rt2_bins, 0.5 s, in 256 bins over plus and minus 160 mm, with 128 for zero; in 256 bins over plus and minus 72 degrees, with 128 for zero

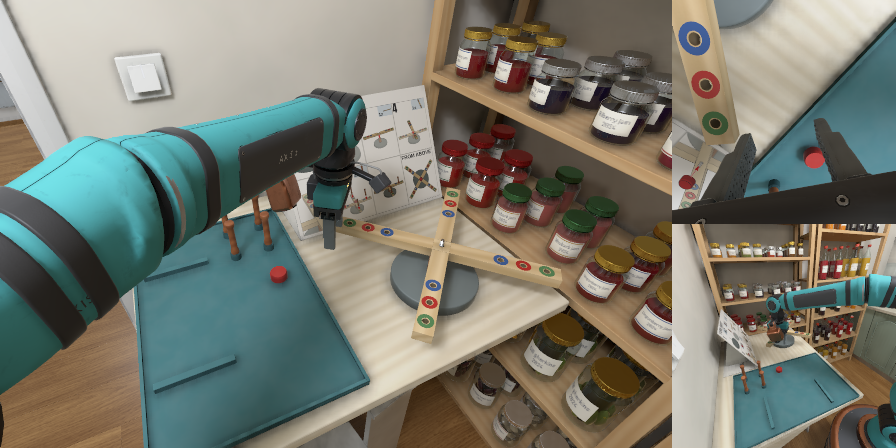R 424 529 135, 0 0 -100, -37 -93 0, 58. Base. Camera 329 -12 596, 14 77 -63, 98 -17 1

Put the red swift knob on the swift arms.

0 58 137 85 128 128 137 121 128 128 128
